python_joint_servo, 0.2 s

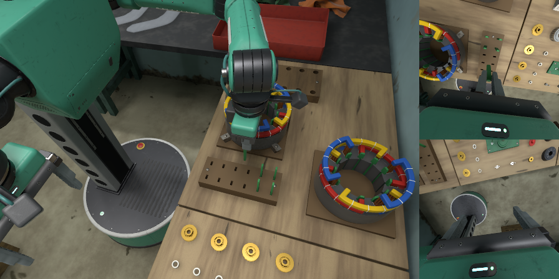R joints 10 124 5 127 -54 82 -147, 372 -398 360, 0 0 -100, 0 -100 0, 110. L joints 87 4 -79 77 -95 99 73, 603 -88 219, 0 -1 -100, 2 -100 1, 12. Torso joints 586. Base. Camera 679 -437 729, -26 53 -81, 94 32 -9
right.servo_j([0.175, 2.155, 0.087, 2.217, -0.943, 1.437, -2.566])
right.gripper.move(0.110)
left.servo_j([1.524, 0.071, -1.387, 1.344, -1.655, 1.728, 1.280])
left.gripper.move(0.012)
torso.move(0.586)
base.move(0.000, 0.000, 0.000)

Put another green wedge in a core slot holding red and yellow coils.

right.servo_j([0.174, 2.156, 0.088, 2.217, -0.943, 1.437, -2.566])
left.servo_j([1.525, 0.210, -1.365, 1.506, -1.621, 1.761, 1.307])
left.gripper.move(0.007)
